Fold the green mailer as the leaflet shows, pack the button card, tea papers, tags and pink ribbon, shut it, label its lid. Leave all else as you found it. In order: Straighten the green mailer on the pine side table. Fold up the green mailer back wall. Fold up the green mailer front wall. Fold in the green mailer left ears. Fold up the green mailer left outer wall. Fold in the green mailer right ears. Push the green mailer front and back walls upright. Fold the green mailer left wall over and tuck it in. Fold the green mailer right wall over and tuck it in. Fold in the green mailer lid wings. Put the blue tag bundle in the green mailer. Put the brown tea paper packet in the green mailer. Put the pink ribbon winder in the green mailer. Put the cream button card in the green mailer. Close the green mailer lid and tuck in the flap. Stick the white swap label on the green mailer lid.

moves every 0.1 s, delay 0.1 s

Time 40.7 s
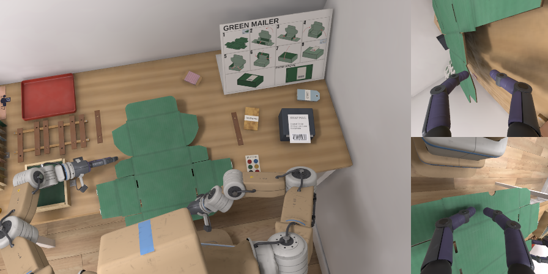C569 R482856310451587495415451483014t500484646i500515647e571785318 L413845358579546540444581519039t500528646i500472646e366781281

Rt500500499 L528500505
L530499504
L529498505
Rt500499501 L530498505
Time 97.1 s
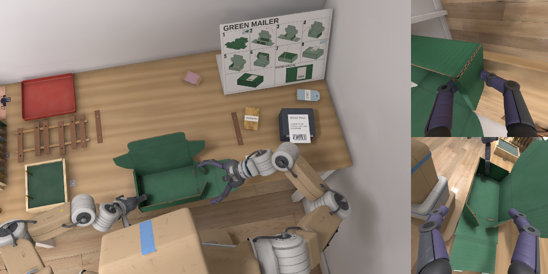C569 R500828332423562489463470588114t500431646i500562647e591787301 L439850323527587542409537482006t500508645i500485645e365782278

R480485493522485496500t500510500i500488500
R478489491522484495500t500510500i500495500
R476496491521483494500t500508500i500495500e479492524
R476502492520482492500t500507500i500497500e477486528
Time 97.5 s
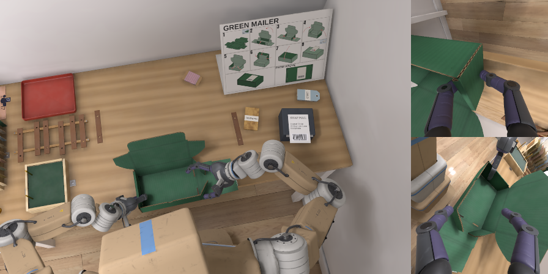C569 R492823330430571493442449563092t500442646i500551647e587784309 L439850323527587542409537482006t500508645i500485645e365782278

R477506495519482491500t500508500e472487528
R478508498518481491500t500499500i500495500e467487527
R478510503518481490500t500499500i500499500e465483528
R480509509517481490500t500502500e464481526 L500498499500500500500
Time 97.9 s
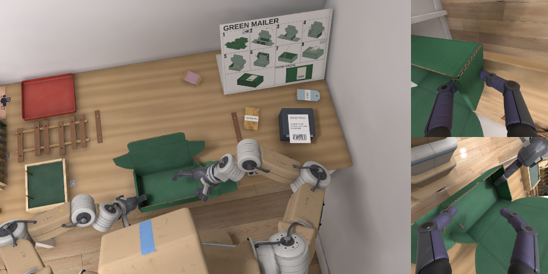C569 R483826329439579496425444535083t500449646i500548647e576779320 L438850323527587542409537482006t500508645i500485645e365782278

R479507515518481490500t500503500i500497500e461482522
R476506519518481491500t500504500i500501500e459479520
R466507518516483492500e452481516
R455510516513487494500
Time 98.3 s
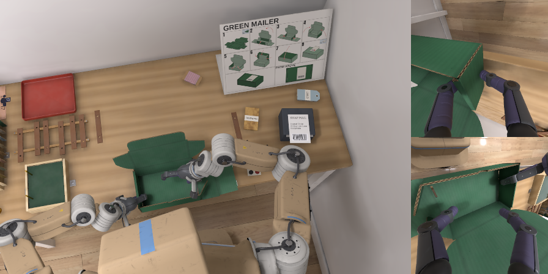C569 R473831336453588503412453495079t500450646i500546647e561771330 L438850323527587542409537482006t500508645i500485645e365782278

R448512507508492497500
R447512499
R463508496
R483503497
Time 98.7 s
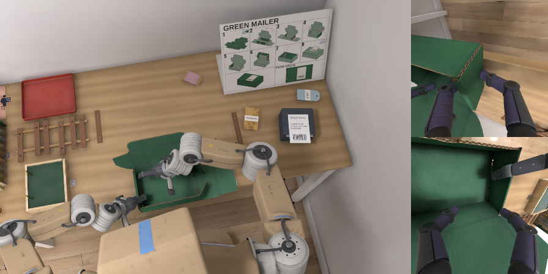C569 R452836340456590506411458481080t500451646i500548647e539769331 L438850323527587542409537482006t500508645i500485645e365782278

hold
hold
hold
hold
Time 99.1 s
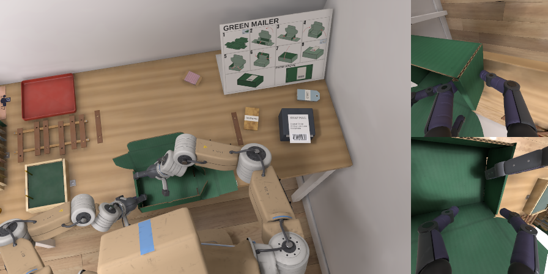C569 R450837340456590506411458482080t500451646i500548647e534769331 L438850323527587542409537482006t500508645i500485645e365782278

hold
R503499499
hold
hold
R501498499
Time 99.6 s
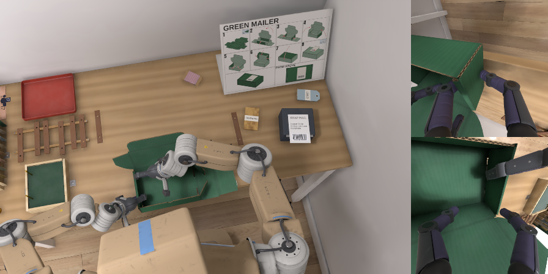C569 R451837339456590506411458482080t500451646i500548647e535769331 L438850323527587542409537482006t500508645i500485645e365782278

hold
R500502499
R498511498500499500500
R497516498
R500513499
R503508499
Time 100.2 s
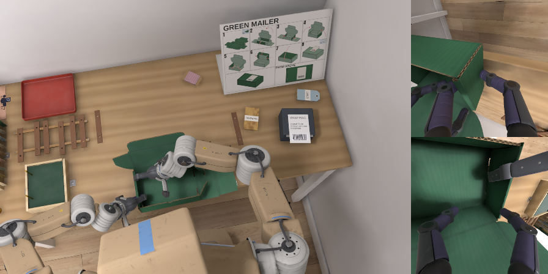C569 R450841339456590506411458481080t500451646i500548647e534771329 L438850323527587542409537482006t500508645i500485645e365782278

R505507500
R505508500i500495501
R505509500
R505511500i500489502
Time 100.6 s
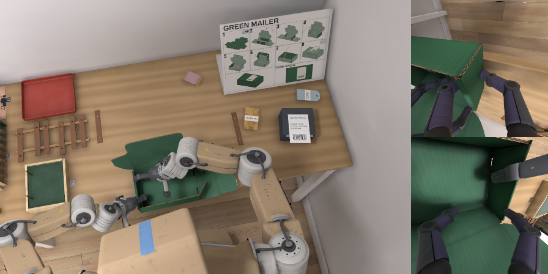C569 R450843339454589506412456481088t500451646i500556645e536773329 L438850322527587542409537482006t500508645i500486645e365782278

R506512500i500485502
R506512500i500480503
R507513500i500474503 Lt500490496i500509497
R506513500t500498499i500483504
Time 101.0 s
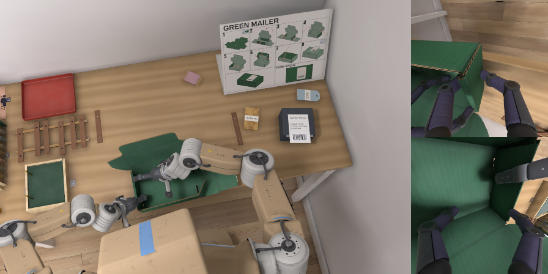C569 R451845340453588505413454481096t500452646i500565644e538774329 L438850322527587542409537482006t500509645i500486645e365782278

R505512500t500498500i500485504
R504511500t500501500i500481504 L500497499500500500500
Rt500499500 Lt500488494i500512495
Ri500480504 Lt500490495i500510496
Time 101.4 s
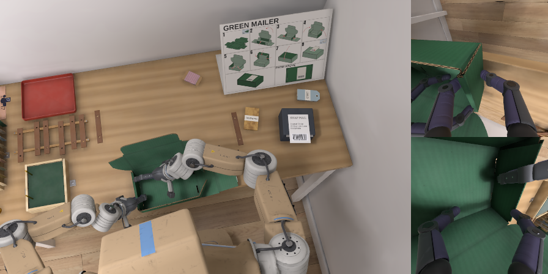C569 R452846340451587505414453481097t500455646i500568643e539775328 L438851322526587542409537482006t500508646i500486646e365782278

hold
hold
L500496499
hold
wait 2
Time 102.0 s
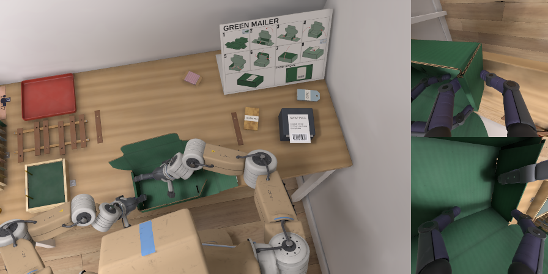C569 R452846340451587505414453481097t500456646i500569643e539775328 L438850322526587542409537482006t500508645i500486646e365782279

R503511499
R504512500
R505513500
R505514500
R505514499
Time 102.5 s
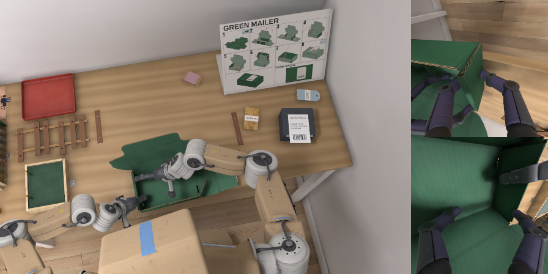C569 R453847340451587505414453481098t500457646i500571642e540776328 L438850322526587542409537482006t500508645i500486646e365782279

R504514499
Lt500488495i500513495
Lt500486493i500516493
Lt500484492i500519491
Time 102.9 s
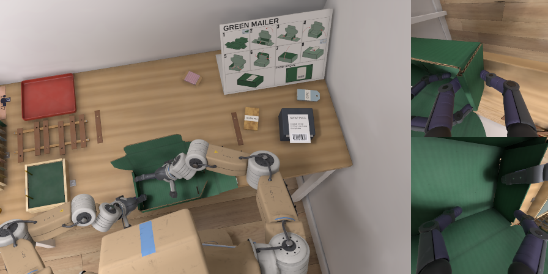C569 R454847340450586505415452481099t500458645i500573641e541776328 L438850322526587542409537482006t500508645i500486646e365782279

R502512499 Lt500490495i500511495
Lt500487494i500516493
R504514500 Lt500488494i500514494
R505515500 Lt500490495i500511495
R506516500 Lt500488494i500514494
R505516499 Lt500489495i500512495
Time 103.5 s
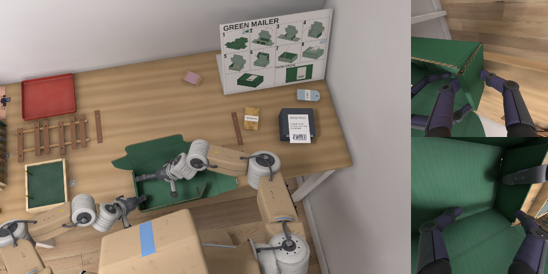C569 R454848340450586505415451481100t500459645i500575640e542777328 L438850322526587542409536482005t500508645i500486646e365782279

Lt500490495i500511495
hold
hold
R503515499
R504516499
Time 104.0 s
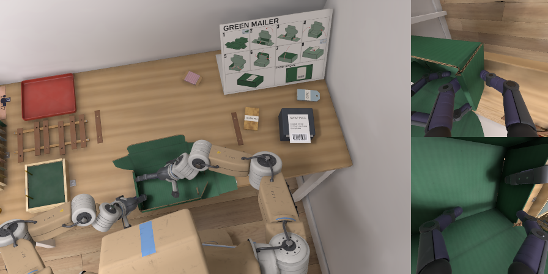C569 R455849341449586505415451481102t500459645i500578640e543777328 L438850322526587542409536482006t500508645i500486646e365782279

R504516499 Lt500489495i500513494
R504517499 Lt500487494i500517493
Lt500485492i500520491
Lt500487494i500516493
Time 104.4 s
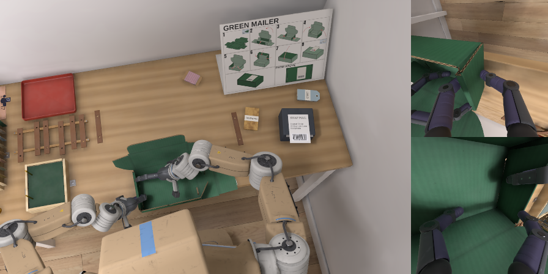C569 R456849341450586505415451481102t500462645i500581639e543777328 L438850322526587542409536482005t500508645i500486647e365782279

Lt500488495i500514494
Lt500490496i500511495
R502514498t500491502 Lt500490495
R498508497
R494500496
R491494495
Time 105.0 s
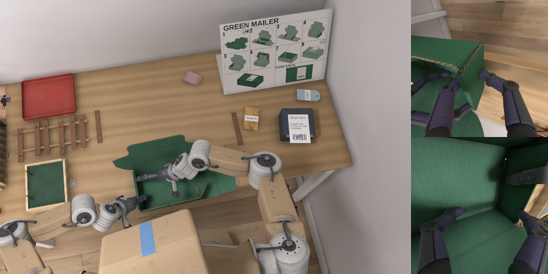C569 R455848341450587505414452481102t500460646i500578640e543777328 L438850322526587542409536482006t500508646i500486647e365782279

R491490495501500493500 Lt500488494i500515493
R490486495 Lt500489495i500513494
R489481494502500497500e481485504 Lt500490496i500512495
R484472492503501501500 L501498499
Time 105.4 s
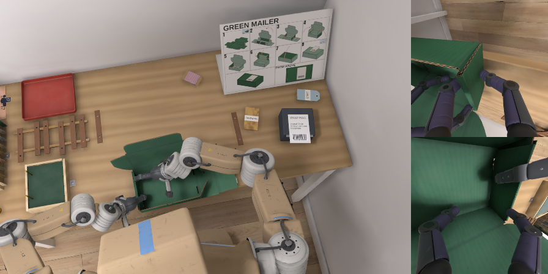C569 R451843340453588505413455481087t500453646i500557646e538774329 L438850323527587542409537482005t500507645i500486647e365782279

R484471492503502504500t500501500i500493501 Lt500491496
R491481495t500504499i500493500
R498493498t500506500i500492500
Rt500497500i500499499
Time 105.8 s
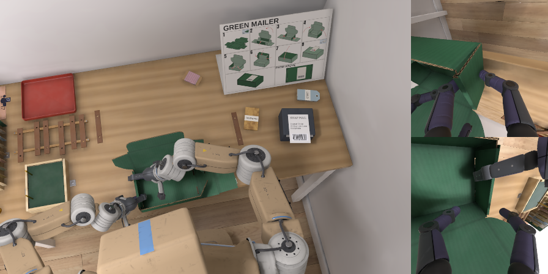C569 R445835337450586509414453481073t500456646i500545647e534770330 L438850323527587542409537482005t500507645i500485647e365782279

Ri500504499
hold
R500497499
R498494499501500501500
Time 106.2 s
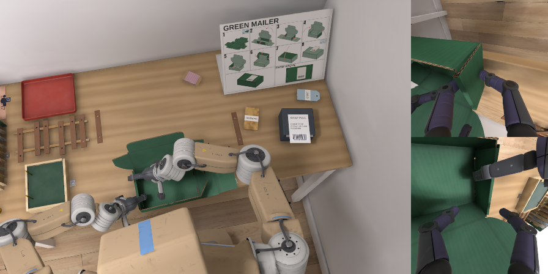C569 R445835337451587509414453481078t500452646i500547646e534770330 L438850323527587542409537482005t500507645i500485647e365782279

R497493499501501502500
R499495499
hold
hold
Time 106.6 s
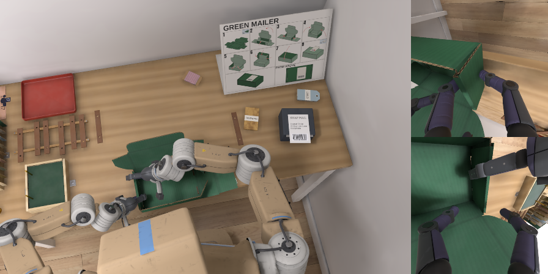C569 R444833337449586510415452481079t500452646i500548646e534770330 L438850322527587542409537482005t500507645i500485647e365782279

hold
Rt500518500i500483501
Rt500518501i500477502 Lt500492496i500514494
Rt500517501i500478501
Rt500515500i500479499
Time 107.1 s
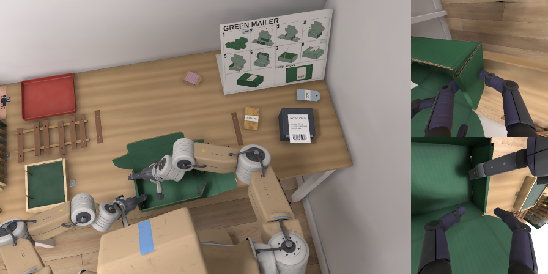C569 R444833338449586510415452481048t500468647i500532648e534770330 L438850322527587542409537482005t500507645i500485647e365782279

Rt500515499
hold
Rt500506499
hold
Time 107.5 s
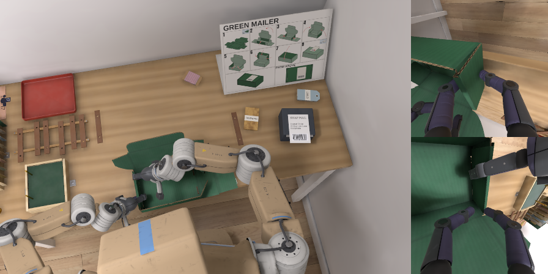C569 R444833338449586510415452481017t500483647i500516647e534770330 L438850322527587542409537482005t500507645i500485647e365782279

hold
R499501499500499500500t500505500i500495500
R496504498t500505500
R495506497t500505500i500495500
R494505498t500505500i500495500
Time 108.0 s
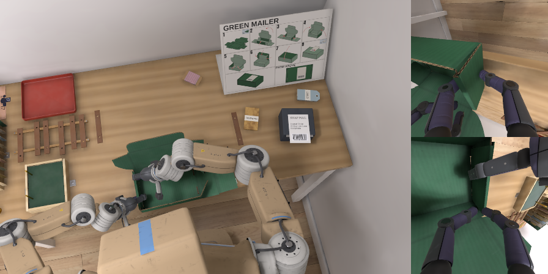C569 R443834337449586509415452481006t500489646i500511647e533770330 L438850322527587542409537482005t500507645i500485647e365782279

R494505498500499500500t500505500i500495500
R495505498t500505500i500495500
R496504498t500506497i500491496
R499503499t500514493i500479489
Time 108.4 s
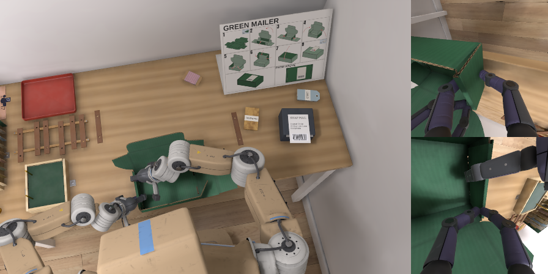C569 R440837337449586509415452480000t500494647i500507647e530771329 L438850322527587542409537482005t500507645i500485647e365782279

R500504499t500509496i500487494
R501506499t500503499i500495499
R502508499i500496499
R503509500t500502499
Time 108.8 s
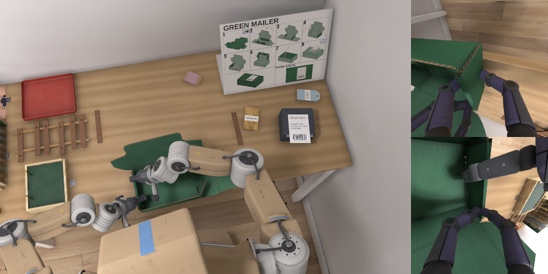C569 R439837336449585508415451480000t500494646i500507646e530772328 L438850322526587542409537482005t500507645i500485646e365782279

R503510501
R502512501
R503514501t500502499
R504515501 Lt500490495i500514493
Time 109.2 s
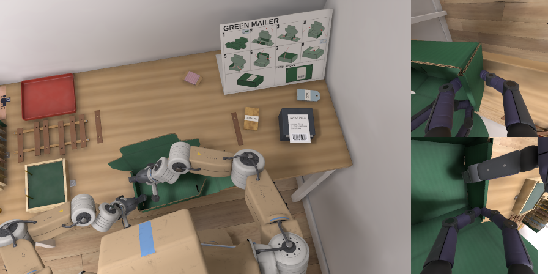C569 R439838336447585508416450480000t500495646i500509646e530773328 L438850322526587542409537482005t500508646i500486646e365782279

Rt500505497i500486496 Lt500487494i500516492
R504513501t500513493i500472488 Lt500485493i500519491
Rt500519488i500460477 Lt500486493i500516492
Rt500514492i500464481 Lt500489495i500513494
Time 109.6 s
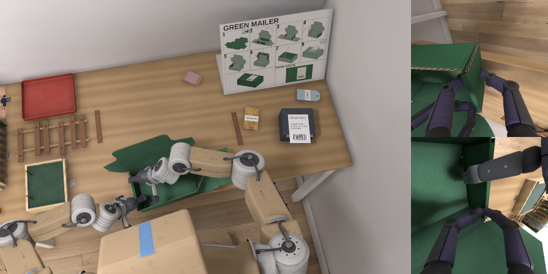C569 R439839336447584508416449480000t500501642i500512646e530773328 L438850322526587542409537482004t500508646i500487646e365782279

Rt500506497i500473489 Lt500488494i500516492
R505510501t500499500i500483495 Lt500487494
R506507501t500494502i500491499 Lt500490495i500513494
R506504501t500494502 Lt500488494i500516492
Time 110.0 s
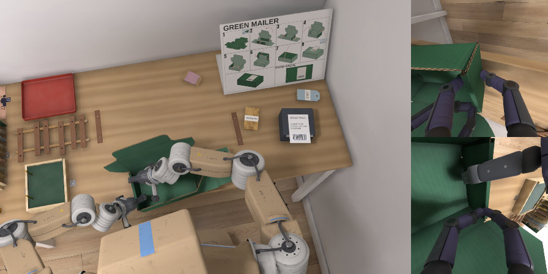C569 R439839336447584508416449480000t500500643i500513647e530773328 L438850322526587542409537482005t500508646i500487646e365782279

R505501501i500490498 Lt500491496i500512495
R504499501t500506497i500479492
Rt500515491i500468483
Rt500518489i500469481 Li500513494
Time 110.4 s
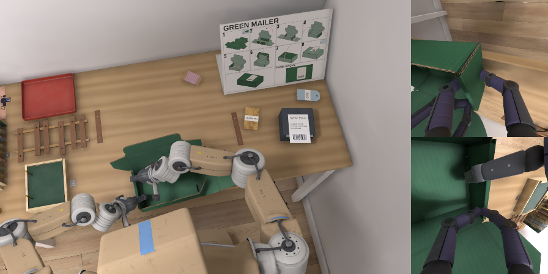C569 R440838337449585508415451480000t500496644i500508646e531773328 L438850323527587542409537482005t500507645i500485647e365782279

Rt500512494i500479489
Rt500504498i500489495
Rt500498500i500498499
Ri500498499
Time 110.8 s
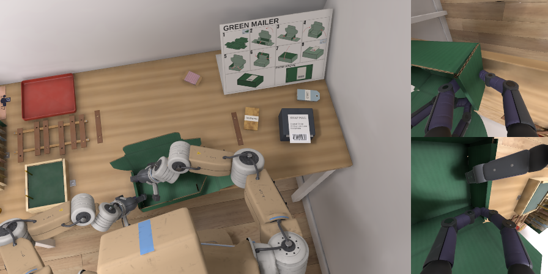C569 R440839337449586509415452480000t500496644i500507646e530772328 L438850323527587542409537482005t500506645i500485647e365782279

L502500499
Lt500493497i500515493
hold
Rt500496501i500502501
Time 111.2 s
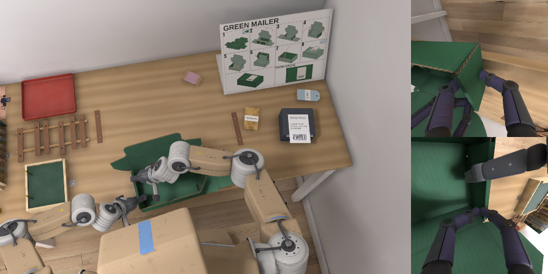C569 R440839337449586509415452480000t500493644i500507646e530772328 L438850323526587542409537482005t500506645i500485647e365782279

Rt500497501i500501501
hold
R499498498500497501500i500500501
R497498498500494501500t500501500i500499500
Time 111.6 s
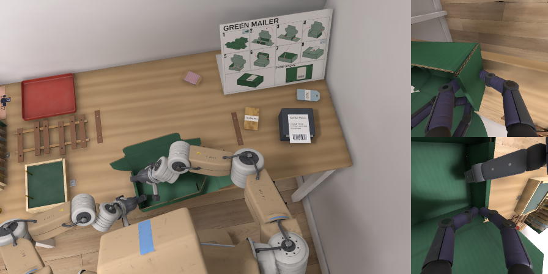C569 R440839337449586508415452480000t500490645i500507647e530772328 L438850322526587542409537482005t500506645i500485647e365782279

R497499498500495500500
R499501498t500500499i500496498
R501501498500502500500t500509495i500484491 L501499499500502500500
R502500498500504500500t500517490i500473483 L500499499500504500500
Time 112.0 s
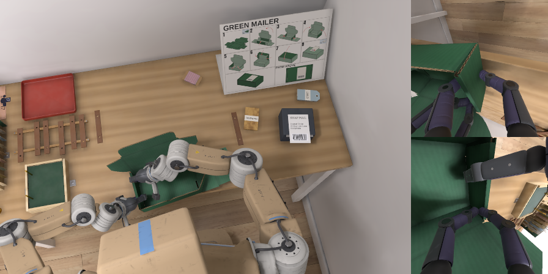C569 R439839337449586506416452475000t500490645i500504646e529772328 L438850322527587542409537482005t500507645i500485646e365782279

R502499498500505500500t500518490i500474483 L499498499500505500500
R502499498500505500500t500510495i500483491 L499498498501505500500
R502499497500505500500t500503498i500493496 L500498498501506500500
R503498497500505500500t500497501i500502501 L500499498500506500500
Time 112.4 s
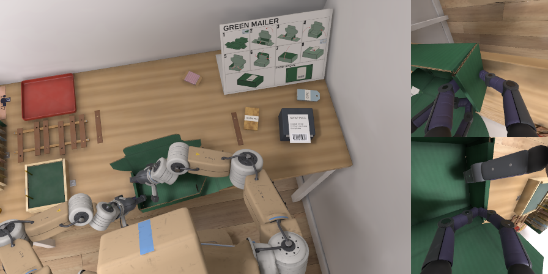C569 R439839336449586509415452481000t500491644i500502644e529773327 L438850322529587540408537488005t500506645i500485647e364781278

R503493498500504500500
R502488499
R501489500t500503498i500497498
Rt500512494i500484490
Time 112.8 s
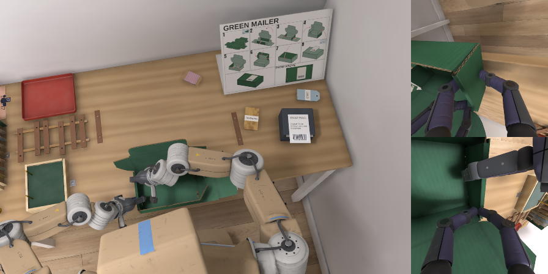C569 R440837336450586511414452485000t500489645i500504645e530773328 L438850322531587539407537492005t500506645i500485647e363780277

Rt500519490i500473482
Rt500514493i500480488
Rt500506497i500490495
Rt500499500i500499500
Rt500496501i500503502 Lt500494498i500516493
Ri500503501
hold
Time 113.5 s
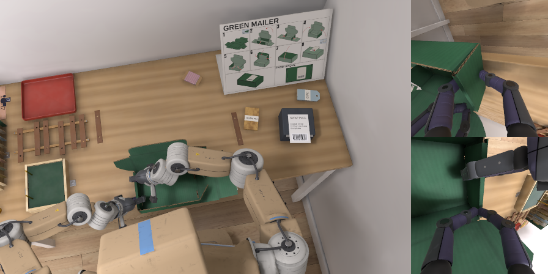C569 R440836336450586511414452485000t500489644i500504645e529772328 L438850322531587539407537492005t500506645i500485647e363780277

Rt500509496i500488493
Rt500518491i500476484
Rt500520490i500474482
Rt500512494i500483490
R508494500500499498500t500506497i500489494 Lt500497499i500508497
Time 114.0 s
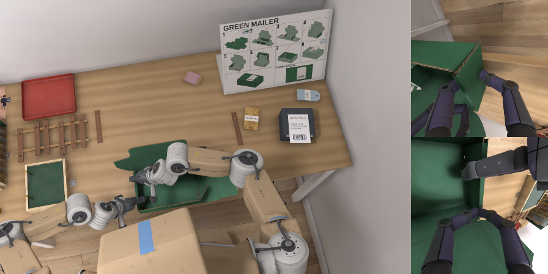C569 R440836336450586511414452485000t500491643i500502643e529772328 L438850322531587539407537492005t500506645i500485647e363780278

R519487502498498495500t500486502i500513503 Lt500499500i500501500
R536485503497498495500t500465503i500541505 Lt500502500i500498500
R556491502t500460502i500548504 Lt500504500i500496500
R566495499497501501500t500471500i500537501e564504506 Lt500516500i500491499
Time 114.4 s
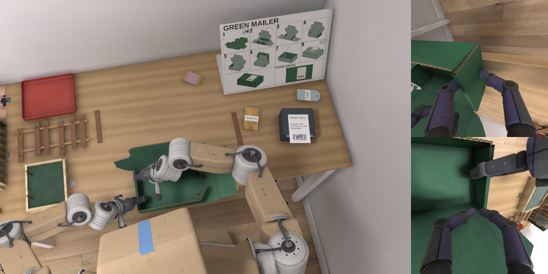C569 R447832337454588508412456484021t500477645i500514646e533769330 L438850322531587539407537492008t500507645i500483647e363780278

R566496495495503504500e570504500 Lt500522500i500484499
R556494490492507506500t500497500i500506499 Lt500516500i500490499
R546493487489511507500i500501499 Li500497500
R537492485485514508500t500501500 L500488498499499500500
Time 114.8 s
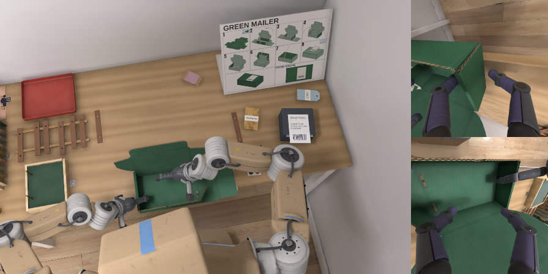C569 R472830335450586506414450492085t500449646i500550647e560771330 L438850322531587539407537492041t500527646i500470646e363780277

R531492486483516508500t500501500 L500471497498498499500
R526492490482517508500t500501500i500499500 L501458497497497498500
R525491493482518509500t500501500 L501453498496496498500
R526491497482517509500 L510460503494498498500e512468533
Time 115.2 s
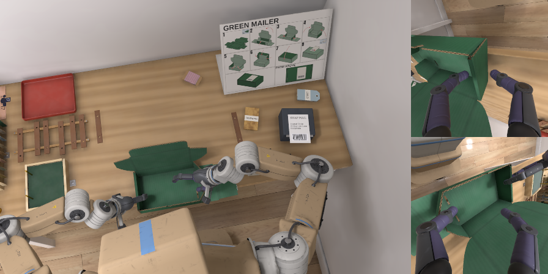C569 R484828330442582500420443518083t500450646i500550647e580773322 L438843321532587538408538490041t500529645i500472647e362775281

R527492500483517509500t500501500i500499500 L524474513492500498500e522469538
R528496505482517509500 L534488521491502497500e530479535
R529500508481516508500 L538496524491503497500
R529506511480516508500 L534508521492504497500
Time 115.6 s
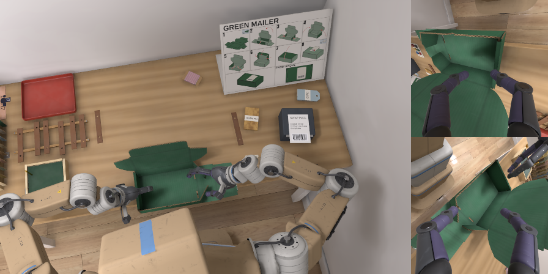C569 R495824329432573497436442551082t500451646i500549647e595772311 L444830324534589531409540485041t500529645i500472647e370764295

R527511512480514507500 L525523515495503498500
R525517512479513506500 L514536508498501498500
R522520512479513505500 L506542502
R520523512478512505500 L501535499
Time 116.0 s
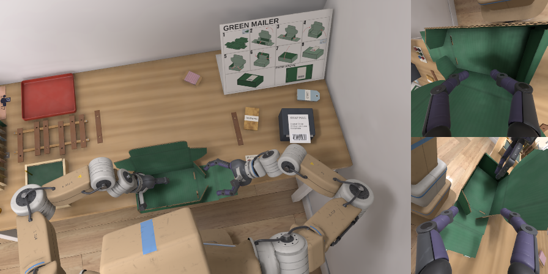C569 R508829335422562492458458581081t500451646i500549647e602771304 L458838332538590520410541484041t500529645i500472647e381769300

R518524511477511505500 L499518498501500500500
R516525509477511505500
R514523508477511504500
R510517505482508503500 L499498499500500500500
